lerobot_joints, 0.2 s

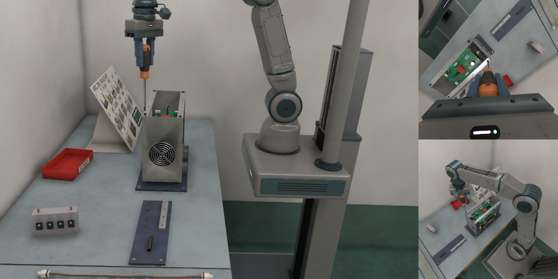R joints 3 14 20 83 -4 84 -124, 521 111 418, 0 0 -100, 62 78 0, 31. Torso joints 505. Base. Camera 388 1250 639, -6 -92 -38, -100 4 6
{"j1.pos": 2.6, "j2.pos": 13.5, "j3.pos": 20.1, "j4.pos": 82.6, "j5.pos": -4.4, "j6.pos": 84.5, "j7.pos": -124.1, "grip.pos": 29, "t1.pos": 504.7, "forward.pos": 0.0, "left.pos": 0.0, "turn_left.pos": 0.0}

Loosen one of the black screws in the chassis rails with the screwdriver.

{"j1.pos": 0.2, "j2.pos": 13.1, "j3.pos": 17.0, "j4.pos": 82.8, "j5.pos": -3.7, "j6.pos": 84.4, "j7.pos": -100.2, "grip.pos": 20, "t1.pos": 504.7, "forward.pos": 0.0, "left.pos": 0.0, "turn_left.pos": 0.0}
